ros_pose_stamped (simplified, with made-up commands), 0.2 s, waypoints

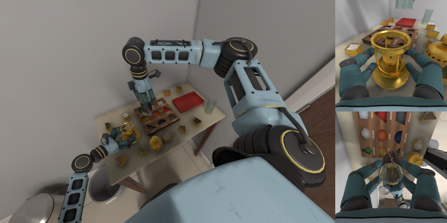R 488 -158 213, 0 1 -100, -100 -8 0, 33, tips 19 -24 130, 19 24 131, -19 24 131, -19 -25 130. L 476 -24 49, 34 -90 -27, -94 -35 0, 68, tips 18 42 131, 19 -42 131, -19 -42 131, -19 43 131. Base. Head -33 50. Camera 118 -43 588, 53 -35 -77, -54 -84 0
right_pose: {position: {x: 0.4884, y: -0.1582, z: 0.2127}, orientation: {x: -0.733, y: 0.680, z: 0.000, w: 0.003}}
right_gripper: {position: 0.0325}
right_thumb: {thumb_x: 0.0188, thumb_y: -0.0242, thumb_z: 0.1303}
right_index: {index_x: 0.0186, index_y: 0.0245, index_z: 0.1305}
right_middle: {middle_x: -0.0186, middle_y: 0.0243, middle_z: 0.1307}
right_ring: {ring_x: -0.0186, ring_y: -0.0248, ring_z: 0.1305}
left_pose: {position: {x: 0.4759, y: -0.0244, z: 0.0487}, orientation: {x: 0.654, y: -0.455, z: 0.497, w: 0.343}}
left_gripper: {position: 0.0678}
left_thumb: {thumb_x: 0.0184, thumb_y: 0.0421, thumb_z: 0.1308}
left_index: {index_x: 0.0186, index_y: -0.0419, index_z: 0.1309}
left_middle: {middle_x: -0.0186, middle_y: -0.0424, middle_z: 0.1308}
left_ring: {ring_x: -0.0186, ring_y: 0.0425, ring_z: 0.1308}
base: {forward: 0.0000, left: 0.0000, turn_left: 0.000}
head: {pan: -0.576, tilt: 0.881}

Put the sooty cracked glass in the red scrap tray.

right_pose: {position: {x: 0.4973, y: -0.2714, z: 0.2083}, orientation: {x: -0.712, y: 0.702, z: 0.000, w: -0.001}}
right_gripper: {position: 0.0182}
right_thumb: {thumb_x: 0.0186, thumb_y: -0.0131, thumb_z: 0.1273}
right_index: {index_x: 0.0186, index_y: 0.0058, index_z: 0.1247}
right_middle: {middle_x: -0.0186, middle_y: 0.0057, middle_z: 0.1253}
right_ring: {ring_x: -0.0186, ring_y: -0.0075, ring_z: 0.1252}
left_pose: {position: {x: 0.4757, y: -0.0244, z: 0.0487}, orientation: {x: 0.654, y: -0.452, z: 0.498, w: 0.346}}
left_index: {index_x: 0.0186, index_y: -0.0422, index_z: 0.1309}
left_middle: {middle_x: -0.0186, middle_y: -0.0428, middle_z: 0.1311}
left_ring: {ring_x: -0.0186, ring_y: 0.0421, ring_z: 0.1308}
base: {forward: 0.0005, left: 0.0005, turn_left: 0.000}
